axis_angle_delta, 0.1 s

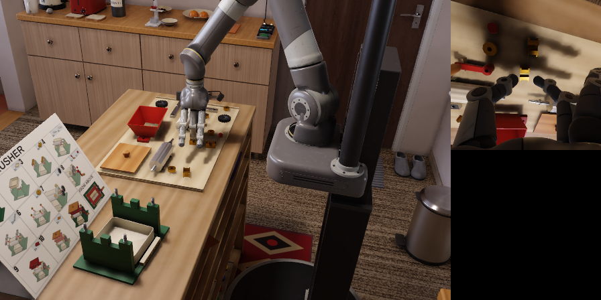R 469 -125 61, -1 6 -100, -20 98 6, 30, tips 0 -27 176, 30 122 159, 0 26 178, -30 125 157. Base. Camera 37 1229 877, 19 -82 -53, -97 -25 4

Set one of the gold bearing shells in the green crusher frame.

position: 0.0 0.0 -0.4; rotation: -0.64 -0.63 0.43 0.1; gripper: 3.0; thumb: 0.0 0.0 0.0; index: 0.0 0.4 -0.4; middle: 0.0 0.0 0.0; ring: 0.0 0.1 0.0
base: 0.0 0.0 0.0
